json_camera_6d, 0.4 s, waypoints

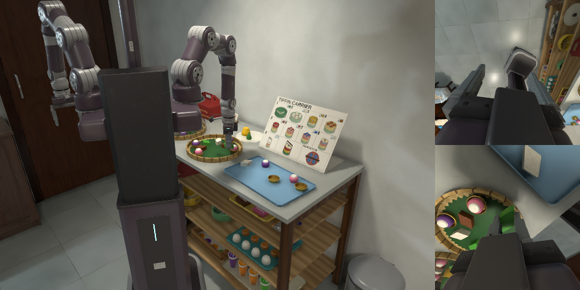R 58 -4 1642, 3 91 42, -8 42 -90, 30. L -703 -115 1502, 3 90 43, 90 -21 38, 94. Base. Camera 790, -3 -90 -43
{"right": {"position": [0.058, -0.004, 1.642], "rotation": [0.996, 0.006, -0.083, -0.078, 0.424, -0.902], "gripper": 0.030}, "left": {"position": [-0.703, -0.115, 1.502], "rotation": [-0.438, -0.370, 0.820, 0.899, -0.212, 0.384], "gripper": 0.094}, "base": [0.000, 0.000, 0.000]}

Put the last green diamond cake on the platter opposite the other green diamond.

{"right": {"position": [0.030, -0.001, 1.712], "rotation": [0.954, 0.107, -0.281, -0.300, 0.412, -0.861], "gripper": 0.030}, "left": {"position": [-0.703, -0.115, 1.503], "rotation": [-0.438, -0.371, 0.819, 0.899, -0.213, 0.384], "gripper": 0.094}, "base": [0.000, 0.000, 0.000]}
